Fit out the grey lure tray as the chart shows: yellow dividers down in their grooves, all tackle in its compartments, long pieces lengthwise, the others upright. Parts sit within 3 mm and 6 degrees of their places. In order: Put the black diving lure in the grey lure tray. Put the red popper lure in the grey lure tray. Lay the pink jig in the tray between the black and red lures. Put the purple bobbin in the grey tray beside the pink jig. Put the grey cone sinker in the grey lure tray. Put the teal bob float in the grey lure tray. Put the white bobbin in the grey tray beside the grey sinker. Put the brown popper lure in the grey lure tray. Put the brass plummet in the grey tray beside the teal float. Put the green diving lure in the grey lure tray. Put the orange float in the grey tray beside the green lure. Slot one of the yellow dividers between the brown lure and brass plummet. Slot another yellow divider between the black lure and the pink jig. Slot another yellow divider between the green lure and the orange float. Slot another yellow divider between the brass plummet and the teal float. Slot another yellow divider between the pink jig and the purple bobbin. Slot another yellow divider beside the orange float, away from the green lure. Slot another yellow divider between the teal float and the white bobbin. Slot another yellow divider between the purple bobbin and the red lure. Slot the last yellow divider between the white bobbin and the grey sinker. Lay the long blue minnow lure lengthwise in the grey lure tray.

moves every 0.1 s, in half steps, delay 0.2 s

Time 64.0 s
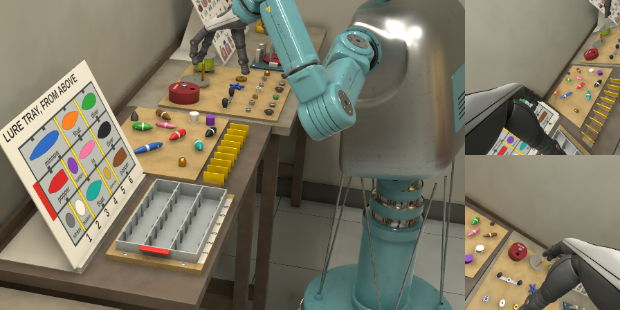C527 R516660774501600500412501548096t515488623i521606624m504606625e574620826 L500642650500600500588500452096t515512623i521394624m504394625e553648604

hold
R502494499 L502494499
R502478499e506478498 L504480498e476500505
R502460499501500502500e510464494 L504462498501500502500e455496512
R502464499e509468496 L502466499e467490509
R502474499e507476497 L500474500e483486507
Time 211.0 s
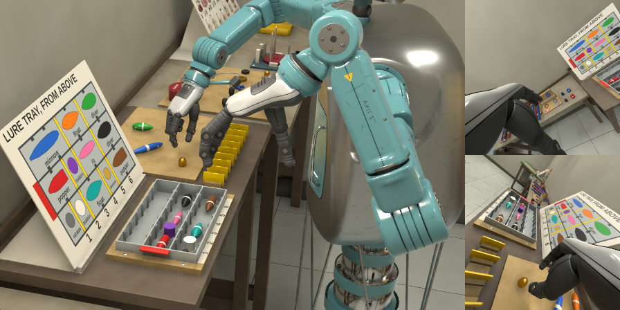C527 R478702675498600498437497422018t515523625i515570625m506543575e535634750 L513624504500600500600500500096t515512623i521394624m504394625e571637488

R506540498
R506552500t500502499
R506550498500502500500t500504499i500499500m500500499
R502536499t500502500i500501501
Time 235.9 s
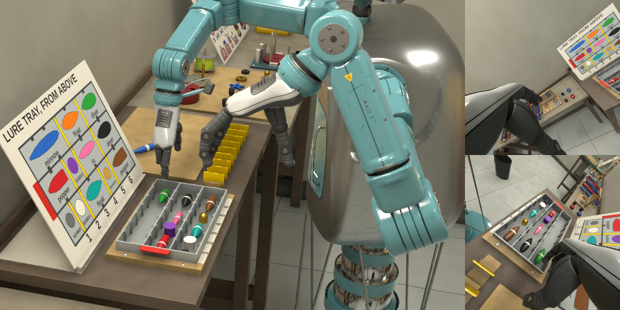C527 R474701650510593535474536410047t515504624i515590625m506543574e502626718 L513624504500600500600500500096t515512623i521394624m504394625e571637488

R480500603484514504500e572510576
R460500597485514506500e559510554
R436500580485514506500e536512531
R416500565485514506500e509514507
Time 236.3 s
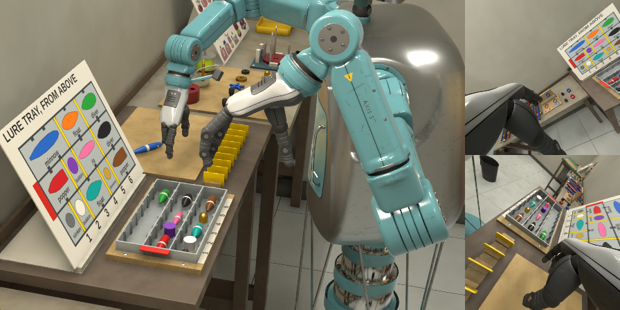C527 R475701672509597522463524410047t515504624i515590625m506543574e518628739 L513624504500600500600500500096t515512623i521394624m504394625e571637488

R404500546486516508500e487516488
R400500535486516508500e476518478
R399502528485514511500e469524472
R400508526487514510500e463528463
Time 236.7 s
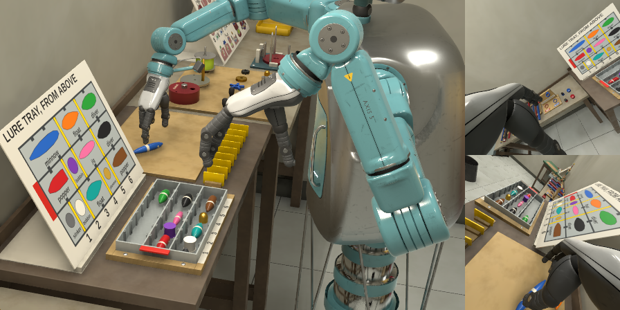C527 R458701686506599510453512413047t515504624i515590625m506543574e521631742 L513624504500600500600500500096t515512623i521394624m504394625e571637488

R418516521490510508500e464530461
R437520515493506505500t500505500i500497500
R463522509497504503500t500506500i500495500
R484520502i500495500
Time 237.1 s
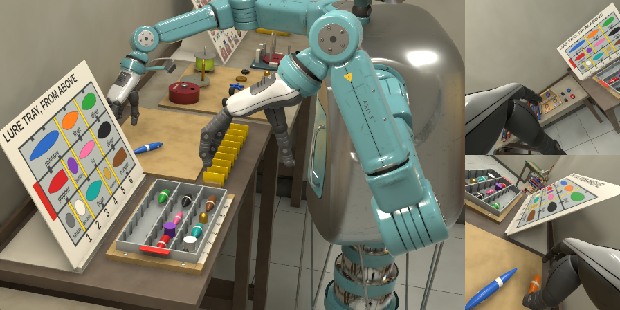C527 R440702691501600501445501417047t515504624i515590625m506543574e514636734 L513624504500600500600500500096t515512623i521394624m504394625e571637488

R496512500i500498500
Rt500506500i500495500m500500499
Rt500501500i500498500m500500501
Rt500505500i500494500m500500499
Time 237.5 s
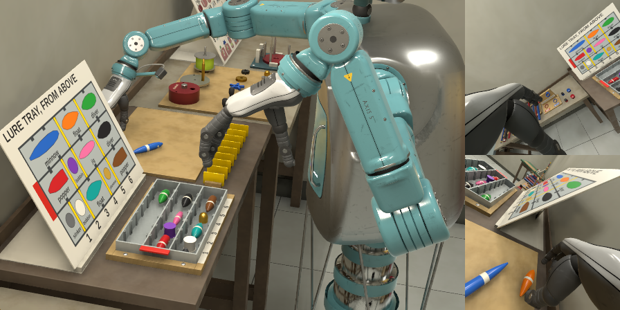C527 R433707692499600498443498418039t515510624i515585625m506543574e511640730 L513624504500600500600500500096t515512623i521394624m504394625e571637488

Rt500498500i500501500m500500501
hold
hold
R503510501t500495500i500504500
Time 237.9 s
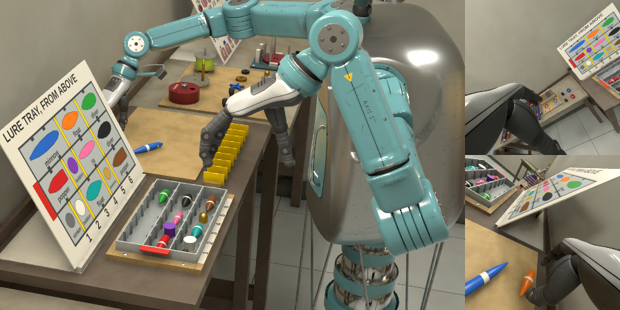C527 R433707692499600499443498418035t515513624i515582625m506543574e511640730 L513624504500600500600500500096t515512623i521394624m504394625e571637488

R505520502t500492500i500507500
R506530504
R503534503t500499500i500501500
R503530501t500501500
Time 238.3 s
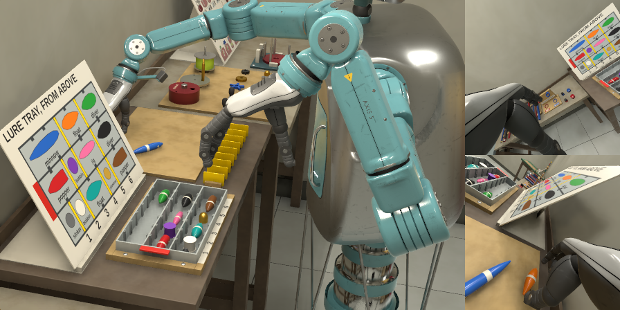C527 R433710693499600499443498418045t515506624i515588625m506543575e511641730 L513624504500600500600500500096t515512623i521394624m504394625e571637488

R502522499i500499500
R500512500
hold
hold
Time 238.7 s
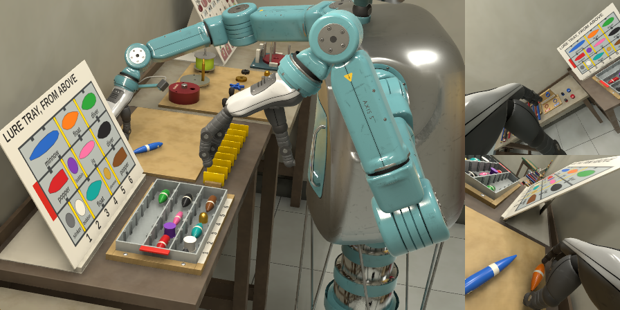C527 R434715693499600499443498418045t515506624i515588625m506543575e512644729 L513624504500600500600500500096t515512623i521394624m504394625e571637488

Rt500504500i500498500
Rt500506500i500495500
hold
Rt500505500i500495500
Rt500504500i500495500
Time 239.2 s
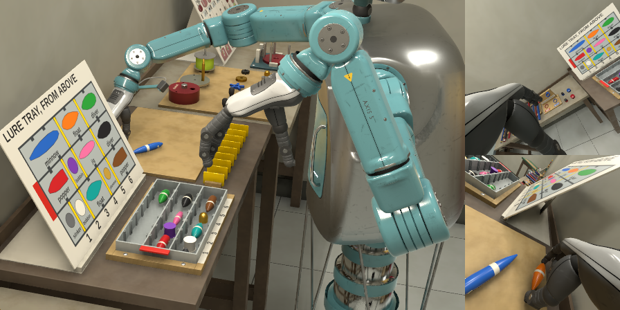C527 R434715693499600499443498418039t515510624i515585625m506543575e511645729 L513624504500600500600500500096t515512623i521394624m504394625e571637488

Rt500501500i500498500m500500499
Rt501505500i501494500m500500497
Rt501507500
Rt500508500i500493500m500500497
Ri500493500m500500497
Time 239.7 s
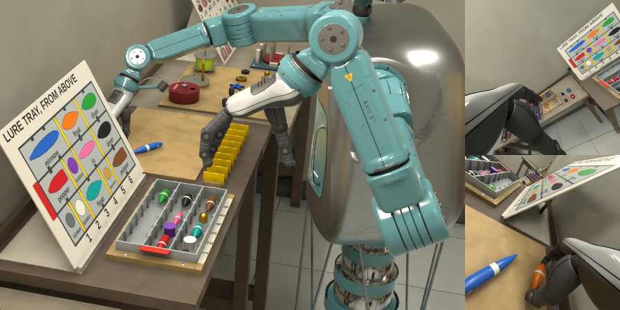C527 R434715693499600499443498418037t515511624i515583625m506543573e511645729 L513624504500600500600500500096t515512623i521394624m504394625e571637488

Rm500500497
Ri501492499m500500497
Rm500500497
R500498500
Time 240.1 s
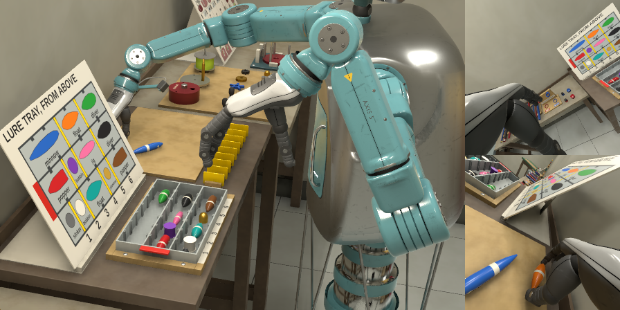C527 R434715693499600499443498418036t515512624i515583626m506543569e511645729 L513624504500600500600500500096t515512623i521394624m504394625e571637488

R500488500m500500497
R502474499
R511458495
R526448489m500501498e518460534
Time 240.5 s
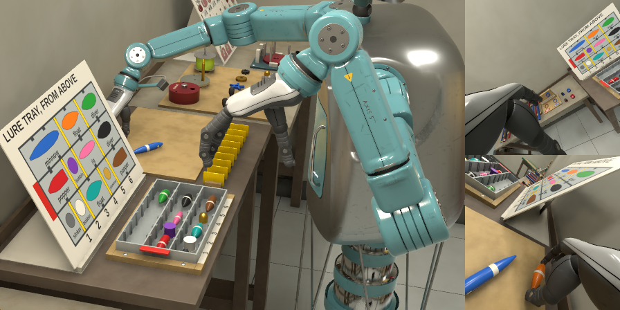C527 R434714693499600499443498418036t515512624i515582625m506544566e512644729 L513624504500600500600500500096t515512623i521394624m504394625e571637488

R553458476500496500500e531460544
R580476463498492501500e544470549
R595490457498488501500e547480546
R598496455500486500500e541484537
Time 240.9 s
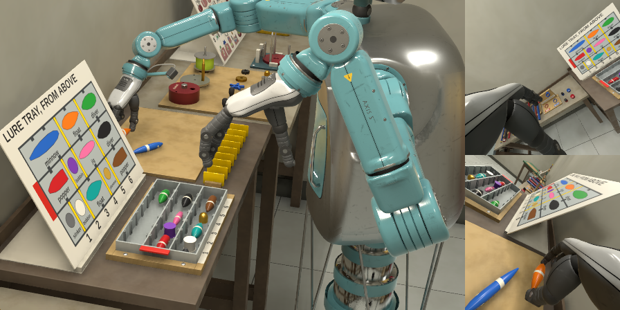C527 R442705689499600499444498417036t515512624i515582625m506544563e516637736 L513624504500600500600500500096t515512623i521394624m504394625e571637488

R594498451499486498500e533488528
R589500442499486498500e522492517
R576502428499486498500e503494503
R562500414499486498500e481496486
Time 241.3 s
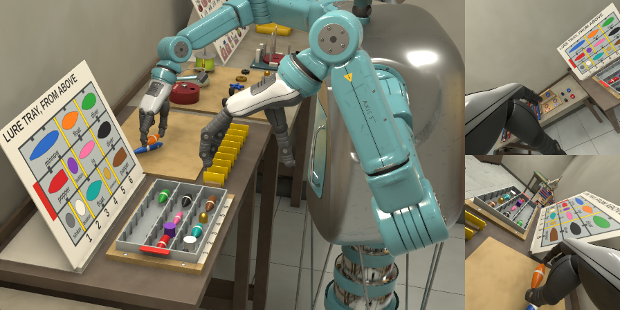C527 R462704679498600499452498412036t515512624i515582625m506545563e525634744 L513624504500600500600500500096t515512623i521394624m504394625e571637488

R543500405499486498500e462500470
R523500398500488500500e447502455
R506500394500488500500e436506440
R495498392498486501500e434506430
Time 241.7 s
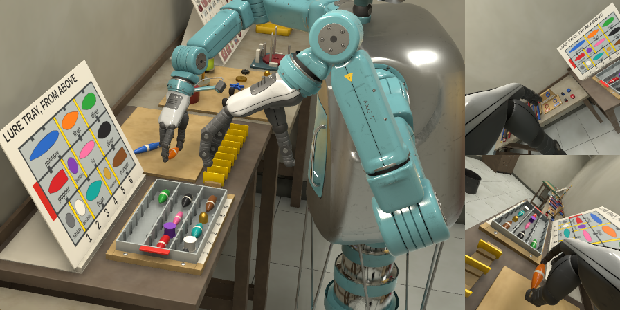C527 R474704661499600499461498408036t515512624i515582625m506545563e521633742 L513624504500600500600500500096t515512623i521394624m504394625e571637488

R485500394498486501500
R479500396500488500500
R477502397500488500500
R477502401498488501500
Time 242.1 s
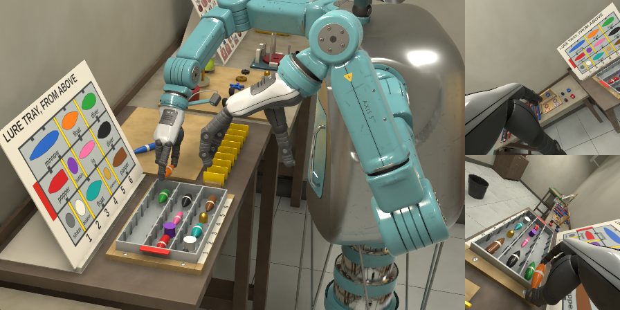C527 R472704638499600498470498404036t515512624i515582625m506545563e508634727 L513624504500600500600500500096t515512623i521394624m504394625e571637488

R482506414498490501500e467508420
R485508433500494500500
R490510459
R495512478
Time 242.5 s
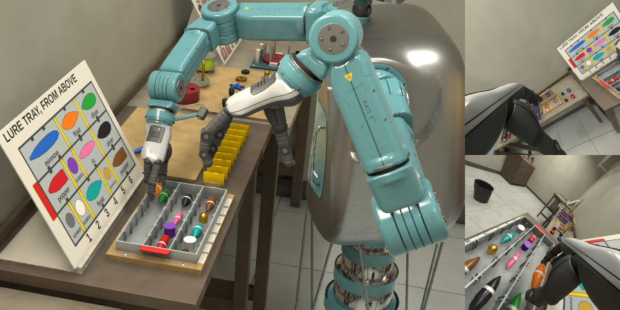C527 R468705619500600498478498402036t515512624i515582625m506545563e498637709 L513624504500600500600500500096t515512623i521394624m504394625e571637488

R497508493
R499504498t501508499i500493500
hold
hold
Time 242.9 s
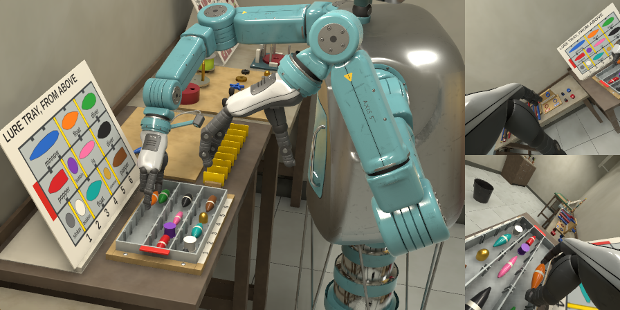C527 R467707614500600499478499402036t515512624i515582625m506545563e497638702 L513624504500600500600500500096t515512623i521394624m504394625e571637488

hold
R500512500498498501500
R500526500
R500538500500498500500
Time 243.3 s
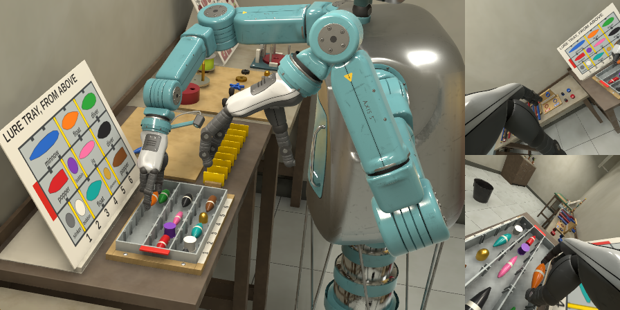C527 R467707614500600498479498402036t515512624i515583625m506545563e497638702 L513624504500600500600500500096t515512623i521394624m504394625e571637488

R500542500
R499534498
R499522498
R500510500
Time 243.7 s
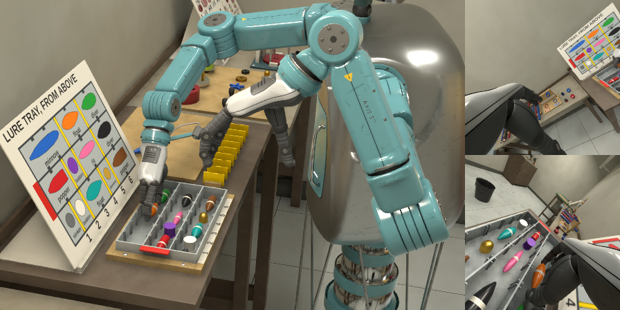C527 R467715614500600498480498402036t515512624i515583625m506545563e497643701 L513624504500600500600500500096t515512623i521394624m504394625e571637488

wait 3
Rt500503500i500496500
Rt500499500i500499500
Ri500501500
Rt500499500i500502500
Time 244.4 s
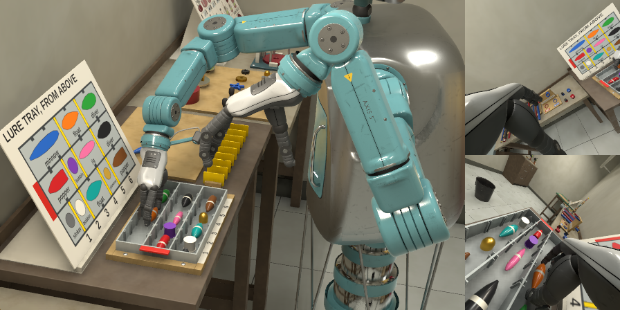C527 R467717614500600498480498402037t515512624i514583625m506545563e498645700 L513624504500600500600500500096t515512623i521394624m504394625e571637488

Rt500498500i500503500
hold
Ri500501500
Rt500498500
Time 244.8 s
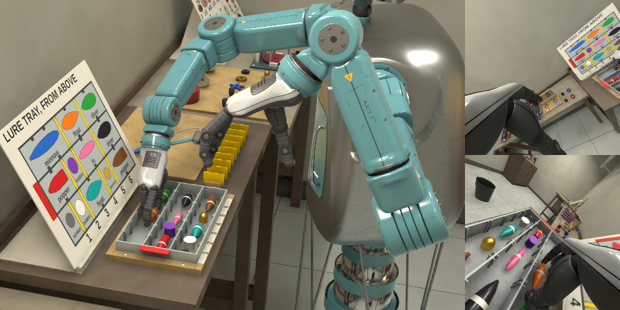C527 R467717614500600498480498402039t515511624i514585625m506545563e498645700 L513624504500600500600500500096t515512623i521394624m504394625e571637488

Ri500499500
Rt500498500
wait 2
R500484500
R500468500
R497454499508500499500m500499504e491460495
R498452496516500498500m500500506
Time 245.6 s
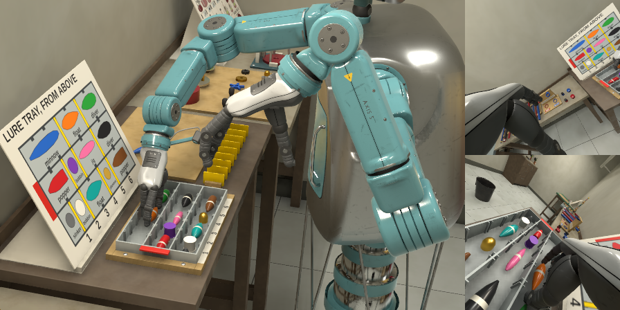C527 R467716614500600498480498402042t516508624i514585625m506545563e497644701 L513624504500600500600500500096t515512623i521394624m504394625e571637488

R499464492526500496500i501500500m500500506
R499482492532502493500m500500506
R497490493527502493500m500499505
R498494494518500497500
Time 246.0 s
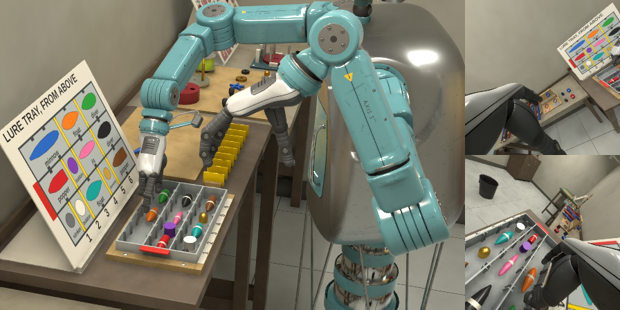C527 R467707614501600509480509402042t516508624i515585625m506544569e495636697 L513624504500600500600500500096t515512623i521394624m504394625e571637488

R501498497510500498500m500500502
hold
hold
hold
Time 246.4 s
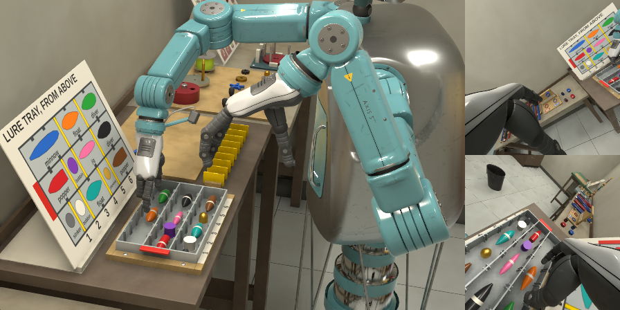C527 R467706613505597524480524405041t516508624i515585625m506543574e494633689 L513624504500600500600500500096t515512623i521394624m504394625e571637488

hold
R500510500
R500522500
R499532498
R499536498
R500532500
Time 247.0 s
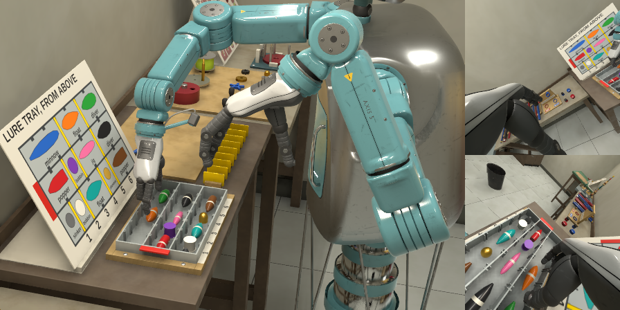C527 R466708613505597524480524405042t516508624i515585625m506543574e494634688 L513624504500600500600500500096t515512623i521394624m504394625e571637488

R501522502
R501510502
R502504504
hold
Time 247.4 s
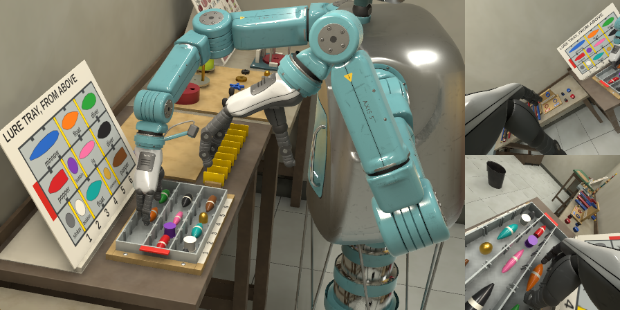C527 R466714613505597524480524405042t516508624i515585625m506543574e494638687 L513624504500600500600500500096t515512623i521394624m504394625e571637488

R501500502
hold
hold
hold
R499500498
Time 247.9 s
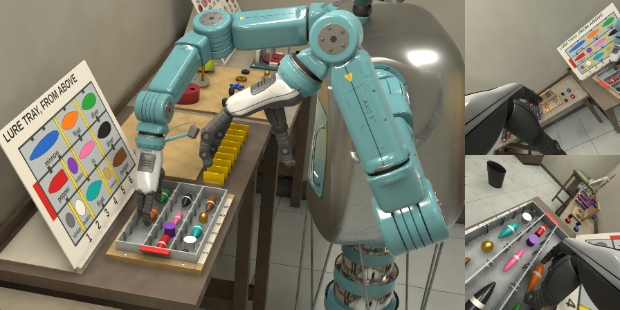C527 R467715614505597524480524405042t516508624i515585625m506543574e494638688 L513624504500600500600500500096t515512623i521394624m504394625e571637488

R498496496
R500484496e497484499
R499472498498500501500e498476505
R501462502490500502500
R500456504482500503500
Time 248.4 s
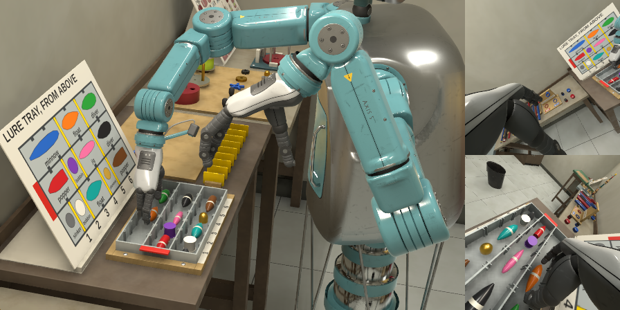C527 R466712613505597524480524405042t516508624i515585625m506543574e494637687 L513624504500600500600500500096t515512623i521394624m504394625e571637488

R500462506476500504500
R500472504472500505500
R502480504476500505500
R501484502484500504500
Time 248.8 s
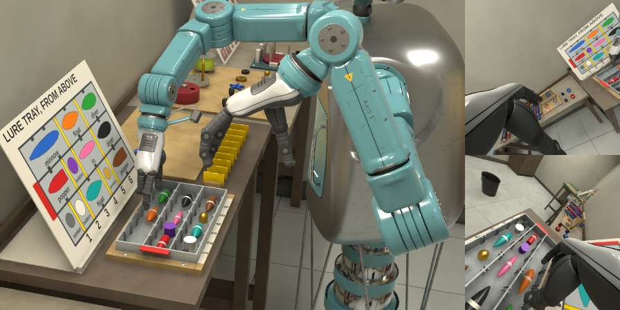C527 R466704613502600510479510403042t516508624i515585625m506543574e495634695 L513624504500600500600500500096t515512623i521394624m504394625e571637488

R501492502492500501500
hold
hold
hold
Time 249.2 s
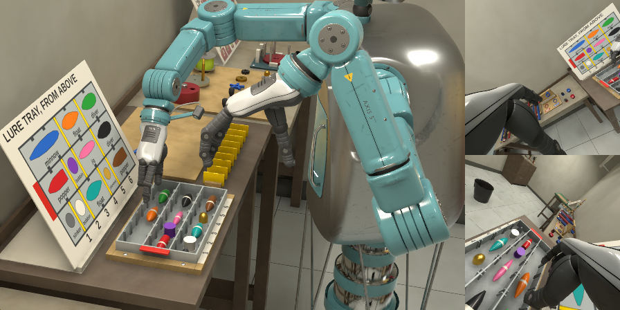C527 R466702613499600499479499402042t516508624i515585625m506543574e496636702 L513624504500600500600500500096t515512623i521394624m504394625e571637488

hold
hold
R502502499
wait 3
Ri500501500m500500501
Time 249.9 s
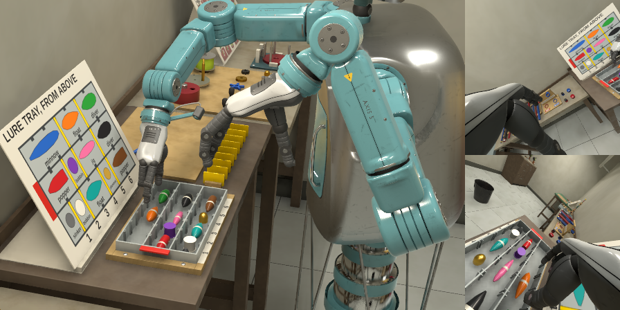C527 R467702613500600499479499402042t516508624i515585625m506543574e496636702 L513624504500600500600500500096t515512623i521394624m504394625e571637488

Rt500496501i501506501m499501512
Rt500488500i503514500m498511532
Rt500484500i505514500m498539546
Rt500485498i505513498m499559536
Rm500550516
Rm500523502
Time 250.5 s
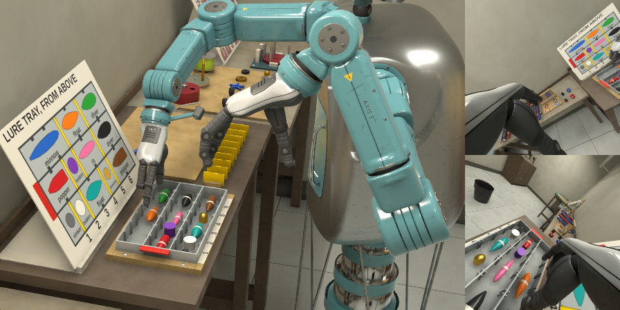C527 R467702613500600499479499402065t515497625i518599626m504555609e496636702 L513624504500600500600500500096t515512623i521394624m504394625e571637488

Rm500509500
Rm500504500
hold
hold
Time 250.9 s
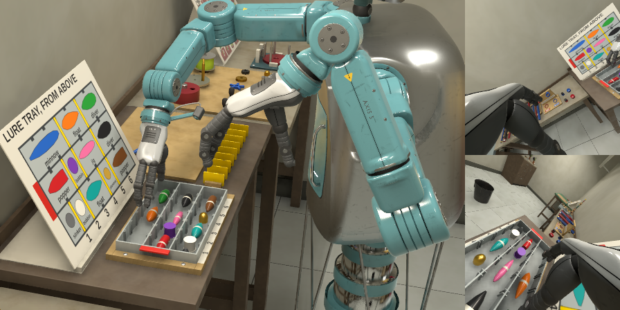C527 R467702613500600499479499402096t515488623i521603625m504603625e496636702 L513624504500600500600500500096t515512623i521394624m504394625e571637488

R503500503t500508502i500498501m500497500
R506500508t500514501i500493500m500491500
R511500515t500516501i500490500m500488500
R517500521t500512500i500490499m500488500
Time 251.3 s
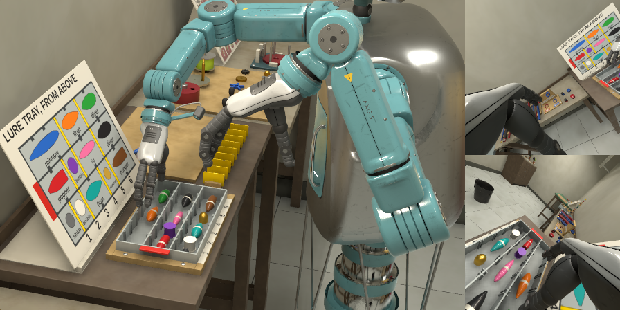C527 R467702614500600499479499402096t515492624i521602626m504604625e496636702 L513624504500600500600500500096t515512623i521394624m504394625e571637488

R525500529497500499500t500512500i500489500m500488500
R528500536t500513500i500488500m500488500e513492542
R532502541498500501500t500512500i500487500m500488500e516490545
R535500544498500501500t500510500i500488500m500488500e520492550
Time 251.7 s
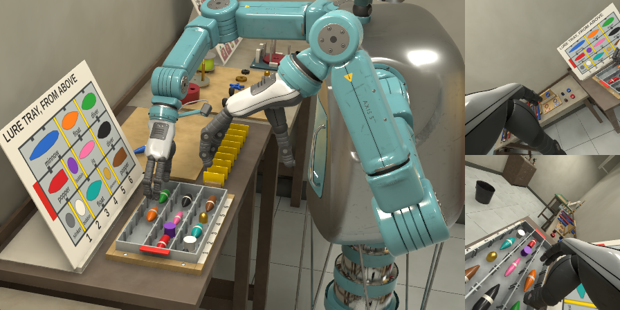C527 R471702619500600498479498402063t516509624i521587625m504588625e498635707 L513624504500600500600500500096t515512623i521394624m504394625e571637488

R538500545497500499500t500509500i500488500m500488500
R536500546497498499500t500509500i500488500m500488500
R536500546497498499500t500509500i500489500m500488500
R538502545498500501500t500508500i500494500m500495500
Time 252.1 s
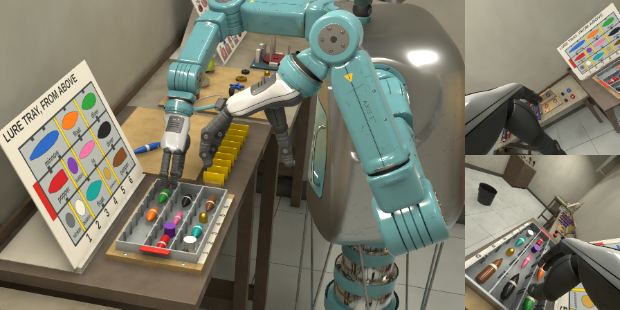C527 R479702628499600497479497402035t515522624i521571626m504573625e502634718 L513624504500600500600500500096t515512623i521394624m504394625e571637488

R538502545496500502500t500503500i500496500m500495500
R536500546t500499500i500499500m500499500
R536500546497500499500t500503499i500496499m500497499
R535502544497500499500t500502500i500499500m500498500
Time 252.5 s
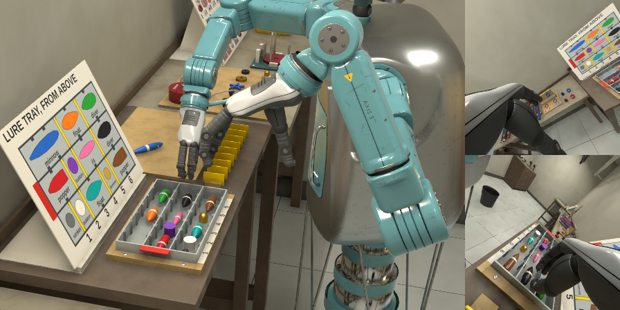C527 R486702638498600494479494402018t515530625i521563626m504564626e509634729 L513624504500600500600500500096t515512623i521394624m504394625e571637488

R535504542t500503500i500498500m500499500
R530504537498498501500t500506499i500497499m500498500e536494535
R526506531t499500500i500501500m500499500e530494526
R520506527499500498500m499500500
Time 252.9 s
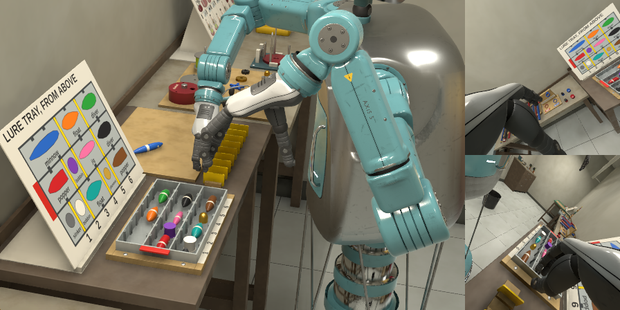C527 R494702647498600492479492402014t516532624i521560625m504562625e518634739 L513624504500600500600500500096t515512623i521394624m504394625e571637488

R517506519499500498500m500501500
R510506513t500499500
R505508507
R503508503
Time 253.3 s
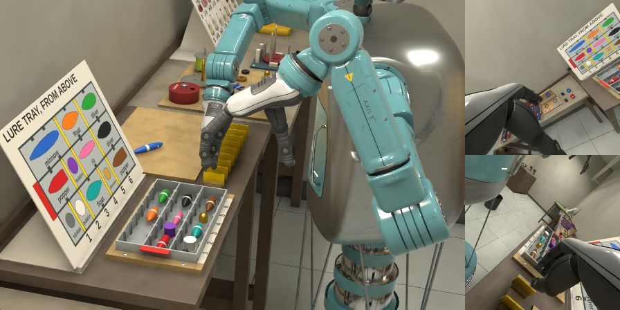C527 R498704652498600491480491402015t515532624i521562625m504562625e524634743 L513624504500600500600500500096t515512623i521394624m504394625e571637488

hold
R501502502
hold
hold
hold
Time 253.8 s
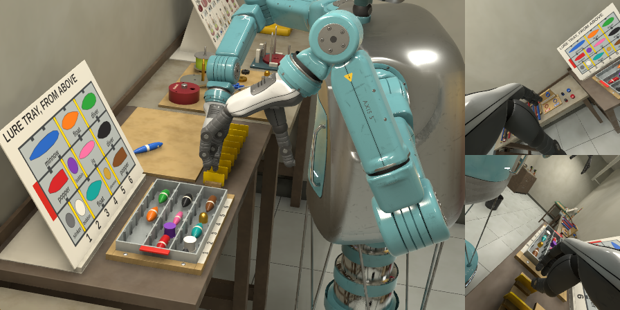C527 R499705653498600491480491402015t515532624i521562625m504562625e525634744 L513624504500600500600500500096t515512623i521394624m504394625e571637488

R500516504
R501532508t500502500i500498500m500498500
R500536506t500503500m500499500
R501530502t500501500m500498500
R501518502t500502500i500498500
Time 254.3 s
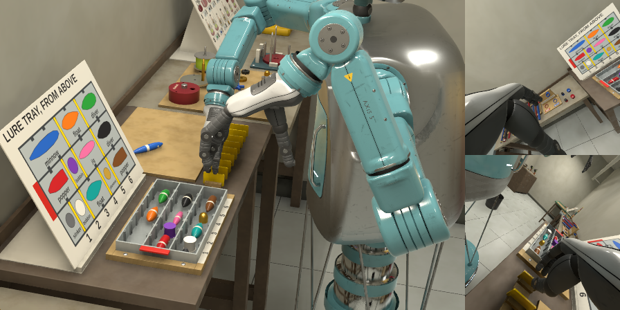C527 R499708654499600492480491402014t515532624i521561625m504562625e525636744 L513624504500600500600500500096t515512623i521394624m504394625e571637488

Rt500500501i500499500
R500500500i500501500
Rt500502500i500497500m500498500
Rt500507499i500495500m500495500
